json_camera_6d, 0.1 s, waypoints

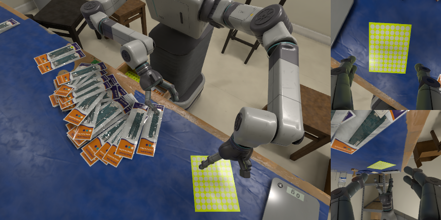R 3 -21 726, 53 83 19, 73 -56 40, 80, tips 0 -49 145, 12 48 147, -12 48 147. L 198 188 606, -4 65 76, -100 -1 -4, 126, tips 0 75 145, 12 -74 147, -12 -74 147. Camera 1474, 5 -54 -84
{"right": {"position": [0.003, -0.021, 0.726], "rotation": [-0.439, 0.075, 0.895, 0.727, -0.555, 0.403], "gripper": 0.080, "thumb": [0.000, -0.049, 0.145], "index": [0.012, 0.048, 0.147], "middle": [-0.012, 0.048, 0.147]}, "left": {"position": [0.198, 0.188, 0.606], "rotation": [0.013, 0.761, -0.649, -0.999, -0.015, -0.038], "gripper": 0.126, "thumb": [0.000, 0.075, 0.145], "index": [0.012, -0.074, 0.147], "middle": [-0.012, -0.074, 0.147]}}

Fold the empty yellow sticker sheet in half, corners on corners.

{"right": {"position": [0.002, -0.020, 0.727], "rotation": [-0.439, 0.074, 0.895, 0.727, -0.556, 0.403], "gripper": 0.079, "thumb": [0.000, -0.048, 0.145], "index": [0.012, 0.048, 0.147], "middle": [-0.012, 0.048, 0.147]}, "left": {"position": [0.191, 0.225, 0.641], "rotation": [0.013, 0.762, -0.648, -0.999, -0.011, -0.033], "gripper": 0.126, "thumb": [0.000, 0.075, 0.145], "index": [0.012, -0.074, 0.147], "middle": [-0.012, -0.074, 0.147]}}
